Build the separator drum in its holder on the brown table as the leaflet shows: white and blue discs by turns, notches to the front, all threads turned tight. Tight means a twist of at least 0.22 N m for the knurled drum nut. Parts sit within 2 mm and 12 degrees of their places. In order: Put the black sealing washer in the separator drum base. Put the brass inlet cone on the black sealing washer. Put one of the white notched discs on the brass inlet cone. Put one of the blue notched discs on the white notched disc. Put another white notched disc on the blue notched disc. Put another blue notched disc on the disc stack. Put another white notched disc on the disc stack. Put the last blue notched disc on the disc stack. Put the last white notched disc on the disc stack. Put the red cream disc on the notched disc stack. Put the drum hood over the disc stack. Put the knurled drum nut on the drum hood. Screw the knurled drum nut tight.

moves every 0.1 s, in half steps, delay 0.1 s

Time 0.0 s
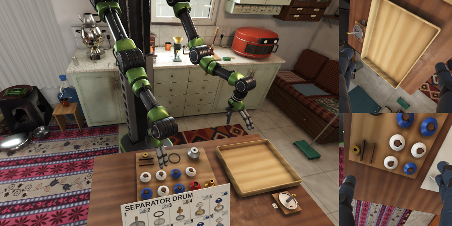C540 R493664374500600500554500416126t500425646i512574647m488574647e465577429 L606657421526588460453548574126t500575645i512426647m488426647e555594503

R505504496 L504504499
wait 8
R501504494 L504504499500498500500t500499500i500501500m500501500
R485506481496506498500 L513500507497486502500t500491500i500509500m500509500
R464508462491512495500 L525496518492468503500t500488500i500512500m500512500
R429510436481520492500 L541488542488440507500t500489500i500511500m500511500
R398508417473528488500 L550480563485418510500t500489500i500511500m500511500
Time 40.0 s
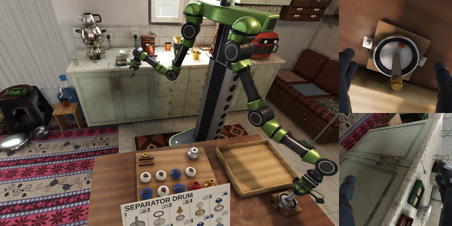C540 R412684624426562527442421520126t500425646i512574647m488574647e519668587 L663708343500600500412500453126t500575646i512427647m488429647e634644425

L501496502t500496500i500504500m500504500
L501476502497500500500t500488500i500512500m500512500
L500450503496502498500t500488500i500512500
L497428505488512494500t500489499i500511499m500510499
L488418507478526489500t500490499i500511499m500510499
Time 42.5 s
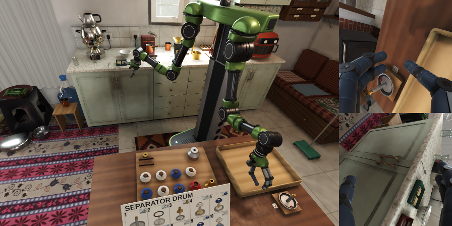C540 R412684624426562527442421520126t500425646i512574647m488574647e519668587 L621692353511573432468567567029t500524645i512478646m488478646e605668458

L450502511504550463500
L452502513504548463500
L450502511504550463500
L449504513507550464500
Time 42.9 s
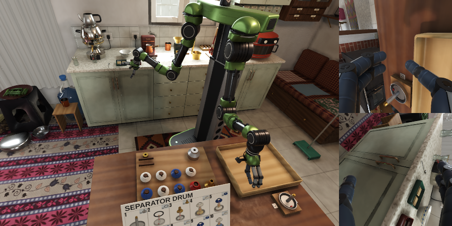C540 R412684624426562527442421520126t500425646i512574647m488574647e519668587 L613692355506572431503569572030t500525645i512477647m488477647e602669461

L449502513510550464500
L449502513511550466500
L449502513508550465500
L449504513507552467500
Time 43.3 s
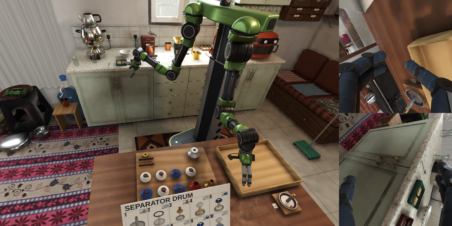C540 R412685624426562527442421520126t500425646i512574647m488574647e519668587 L603692357501575434541560568030t500525645i512477647m488477647e599670463

L448504511512552467500
L448502511519554467500
L446502510522554467500
L445502511523556468500
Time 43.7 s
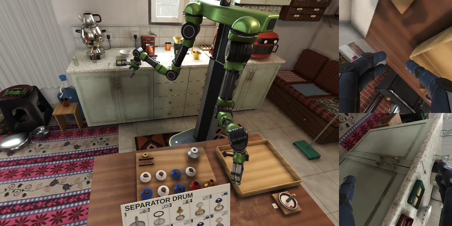C540 R412685624426562527442421520126t500425646i512574647m488574647e519668587 L595692358497579439567547557030t500525645i512477647m488477647e597670463

L445502511526556472500
L445502511532556472500
L443504509533556474500
L442506511534558475500
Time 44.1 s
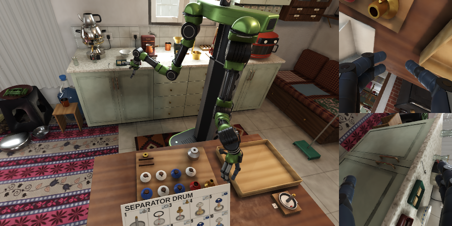C540 R412685624426562527442421520126t500425646i512574647m488574647e519668587 L586693360494588453589526537030t500525645i512477647m488477647e594668459

L442510511535558477500
L442512511539556479500
L445516508542552482500
L452522507543546484500
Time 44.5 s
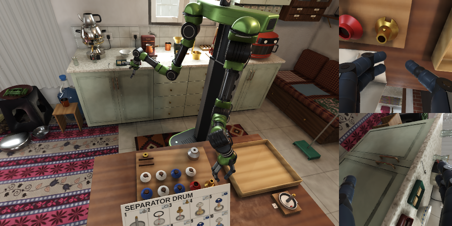C540 R412684624426562527442421520126t500425646i512574647m488574647e519668587 L576694362494596474599508510030t500525645i512477647m488477647e589666452

L463532504536534487500
L471536505528522490500
L483530504
L492516503507504499500
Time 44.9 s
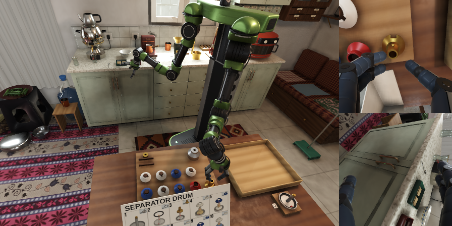C540 R412685624426562527442421520126t500425646i512574647m488574647e519668587 L568699364500600497599500488030t500525645i512477647m488477647e584663445

hold
L501502502
hold
hold
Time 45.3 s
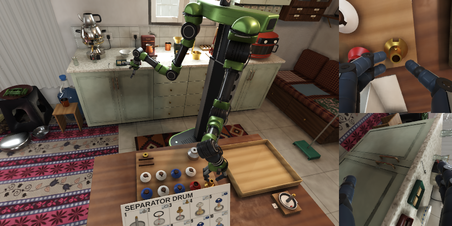C540 R412684624426562527442421520126t500425646i512574647m488574647e519668587 L567700364500600500599500487030t500525645i512477647m488477647e584662444

hold
L502516499
L503530500
L503542500
L503542500
L503532500
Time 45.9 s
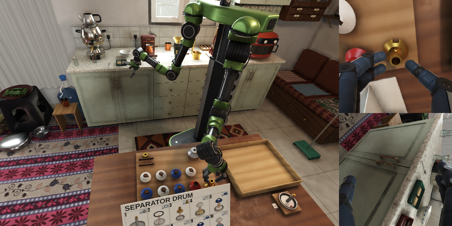C540 R412685624426562527442421520126t500425646i512574647m488574647e519668587 L567704364500600500599500487030t500525645i512477647m488477647e584662445

L503518500
hold
hold
hold
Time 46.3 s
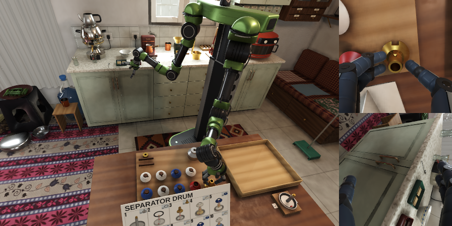C540 R412684624426562527442421520126t500425646i512574647m488574647e519668587 L568708364500600500599500487030t500525645i512477647m488477647e584663445

L501500502500498500500t500495500i500505500m500505500
L501500502500496500500
Li500505500m500505500
Lt500495500i500505500m500505500
Lt500496500i500505500m500505500
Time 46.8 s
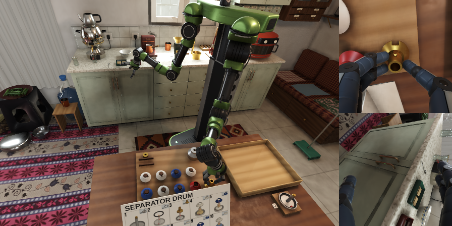C540 R412684624426562527442421520126t500425646i512574647m488574647e519668587 L568708364500600500599500488020t500520645i512482647m488482647e584662445

Lt500499500i500501500m500501500
Lt500497499i500502499m500502499
L500496500t500493497i500505498m500505498
L501476502494500502500t500490496i500507497m500507497
L501452502484498505500
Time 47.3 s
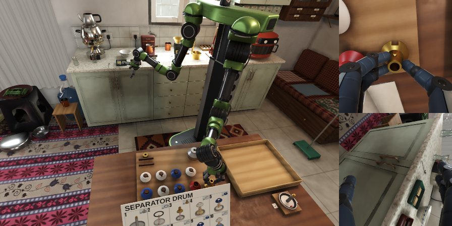C540 R412684624426562527442421520126t500425646i512574647m488574647e519668587 L568707364500600500599500488016t500517645i512484646m488484646e584663445

L505434503470486511500t500491497i500509497m500508497
L509426505458472515500
L517428505451458521500
L524434501447450527500i500508498
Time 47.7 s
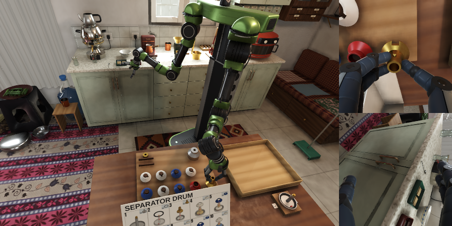C540 R412684624426562527442421520126t500425646i512574647m488574647e519668587 L568699364496599486600504494015t500517645i512485646m488485646e586665449

L534440498449446533500
L543448496452444536500
L556456494457440536500
L565466492463438537500
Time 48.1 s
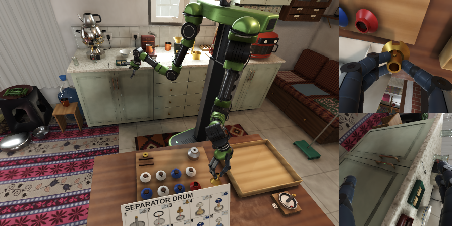C540 R412685624426562527442421520126t500425646i512574647m488574647e519668587 L572688363489589456595522520015t500517645i512485647m488485646e591668458

L572478488470436539500
L576488486474436541500
L577496484478436543500
L578500486481438543500
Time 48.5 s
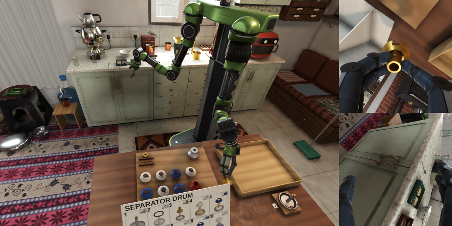C540 R412685624426562527442421520126t500425646i512574647m488574647e519668587 L583683361490576435576548544015t500517645i512485647m488485646e595670464

L577502484485440545500
L576502486487442544500
L573502485489444544500
L571502487492444545500
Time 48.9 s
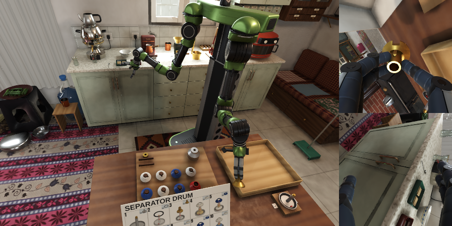C540 R412684624426562527442421520126t500425646i512574647m488574647e519668587 L596682358497567426542568560015t500517645i512485647m488485646e598670466

L570502485495446545500
L570500485496446547500
L570502485501446546500
L570500485503446546500
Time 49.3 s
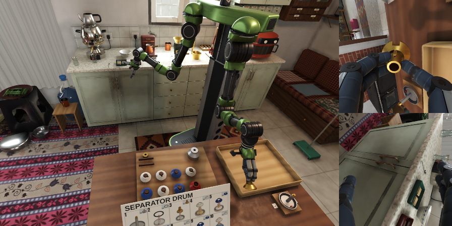C540 R412684624426562527442421520126t500425646i512574647m488574647e519668587 L607682355504564423504576564015t500517645i512485647m488485646e601670465

L572500484505446545500
L572500484506444546500
L573500483509442547500
L576500483512440547500
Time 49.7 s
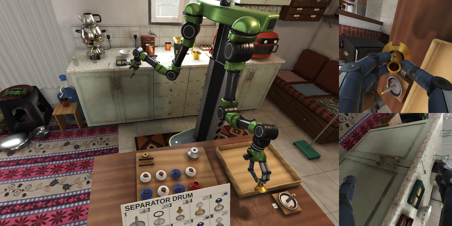C540 R412684624426562527442421520126t500425646i512574647m488574647e519668587 L621683352511568428459569559015t500517645i512485647m488485646e606668458

L577500482515438547500
L579498480516438546500
L579498480519436546500
L579498480522436544500i500509496m500507498
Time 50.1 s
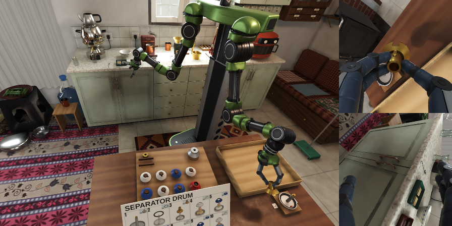C540 R412684624426562527442421520126t500425646i512574647m488574647e519668587 L633683349515578439424549543015t500517645i512485647m488485646e612665449

L579498480528436542500
L576498480534438539500
L576498480540440537500
L576498480546442535500
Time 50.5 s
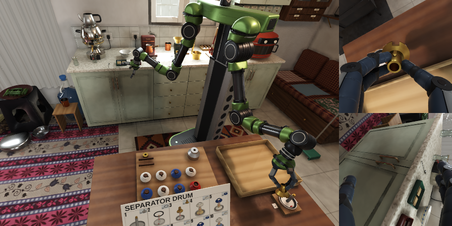C540 R412684624426562527442421520126t500425646i512574647m488574647e519668587 L646683346514590458404523517014t500517645i512485646m488485646e622658438

L572498481548446531500
L565498482550452527500
L557498485543466522500
L550498489534478514500
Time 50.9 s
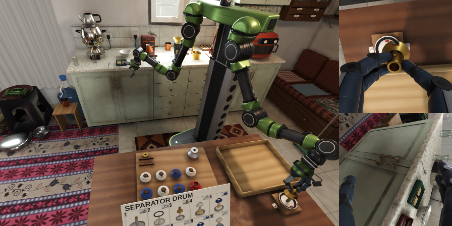C540 R412684624426562527442421520126t500425646i512574647m488574647e519668587 L656683344506599484400505494014t500517645i512485646m488485646e630648428

L533498494519490508500
L517498499
hold
L501498502500500500500
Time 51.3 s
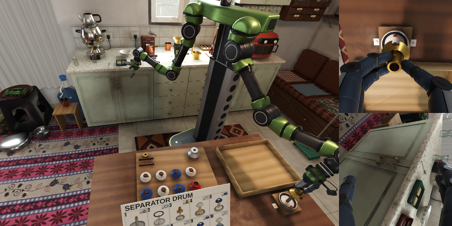C540 R412684624426562527442421520126t500425646i512574647m488574647e519668587 L662683343500600500401500485014t500517645i512485646m488485646e637637420

hold
hold
hold
L501502504500502497500
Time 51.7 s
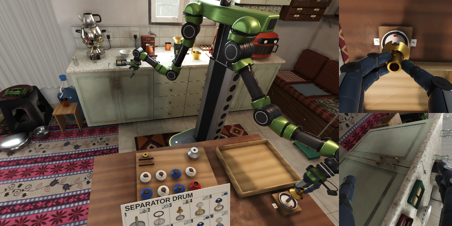C540 R412684624426562527442421520126t500425646i512574647m488574647e519668587 L662683342500600500401500484014t500517645i512485646m488485646e637637419

L499506506503504495500
L498510507504506492500
L498512504
L500512503
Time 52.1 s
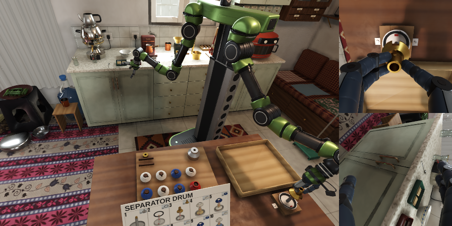C540 R412684624426562527442421520126t500425646i512574647m488574647e519668587 L662684343503600502401503487014t500517645i512485646m488485646e636637419

L501512502
L501512502
L500514503
L500514503
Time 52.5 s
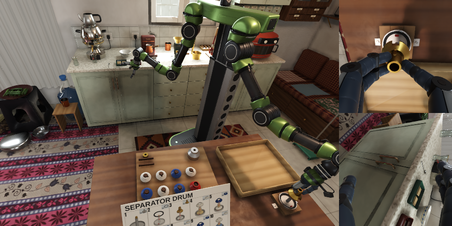C540 R412684624426562527442421520126t500425646i512574647m488574647e519668587 L662686343504600502401504487014t500517645i512485646m488485646e636637419

L500512503
L501512502
L501512502
L501512502
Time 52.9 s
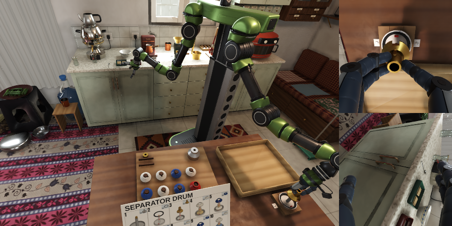C540 R412684624426562527442421520126t500425646i512574647m488574647e519668587 L662688343504600502401504487014t500517645i512485646m488485646e636638419

hold
hold
hold
L501514504
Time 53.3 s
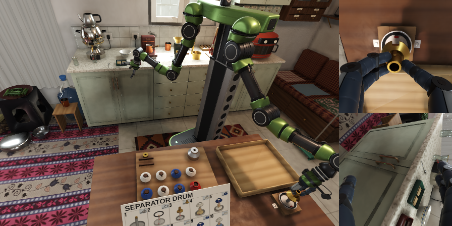C540 R412684624426562527442421520126t500425646i512574647m488574647e519668587 L662690343504600502401504487014t500517645i512485646m488485646e636638419

L501530504503500500500
L501548504
L501554502
L501554502
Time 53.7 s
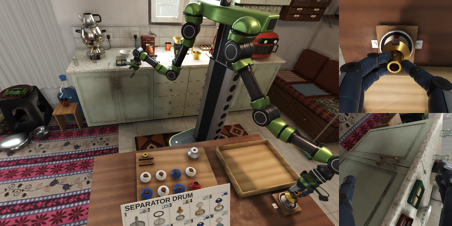C540 R412684624426562527442421520126t500425646i512574647m488574647e519668587 L662695343504600503401504487014t500517645i512485646m488485646e636637419

L501546502500500500500
L500536503
L500524503
L500514503
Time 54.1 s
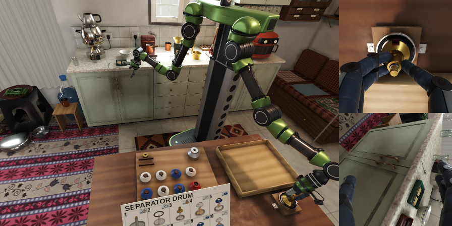C540 R412684624426562527442421520126t500425646i512574647m488574647e519668587 L662703343504600504401504487014t500517645i512485646m488485646e636636418

L501506502
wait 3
Lt500496499i500504499m500504499
L501498502t500499500i500500501m500500501
Lt500502500i500498500m500498500
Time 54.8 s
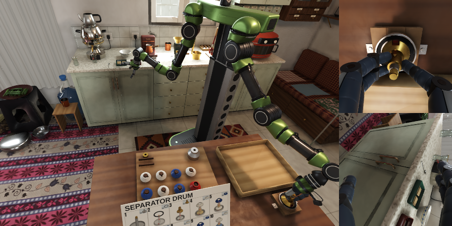C540 R412684624426562527442421520126t500425646i512574647m488574647e519668587 L662703343504600504401504487015t500517645i512485646m488485646e636636418

L501494502t500503500i500497500m500497500
L501474502t500504499i500497499m500496499
L495452504t500508500i500491500m500491500
L469436512500496500500t500516500i500484500m500484500
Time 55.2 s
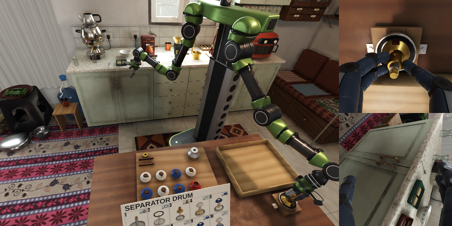C540 R412684624426562527442421520126t500425646i512574647m488574647e519668587 L662702343504600504401504487021t500520645i512482646m488482647e636636418

L436436526500492500500t500520501i500479500m500479500
L396454540498486501500m500484500
L369476548498482501500i500490500
L352494554500478503500t500503500
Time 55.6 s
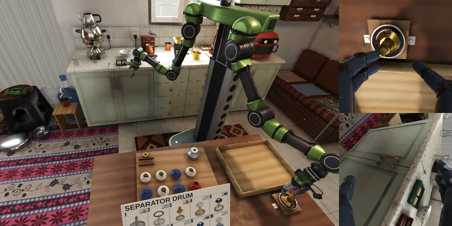C540 R412684624426562527442421520126t500425646i512574647m488574647e519668587 L654692346504600503401504484058t500538646i512464646m488464647e630644423

L347502555500476503500
L347506555500474503500
L348506557498474501500
L350506556498472501500
